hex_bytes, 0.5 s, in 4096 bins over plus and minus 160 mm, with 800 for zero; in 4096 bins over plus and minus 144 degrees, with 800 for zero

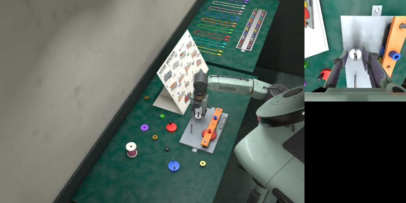R 170 1316 1131, 0 100 0, 90 0 -43, 40. Base. Camera 1361, -4 73 69, 100 6 0

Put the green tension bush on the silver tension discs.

7FB7FC761801800804A07800800800
